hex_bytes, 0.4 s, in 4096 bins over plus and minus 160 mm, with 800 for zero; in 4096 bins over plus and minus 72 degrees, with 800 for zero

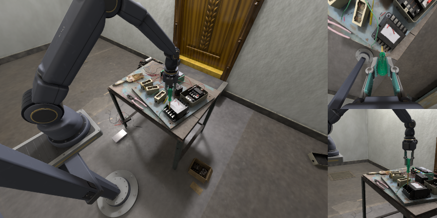R 35 482 515, 1 100 1, 98 -1 -18, 20. Camera 721, 0 77 64, 100 0 0

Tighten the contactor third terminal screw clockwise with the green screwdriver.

80280C828800800800FDC
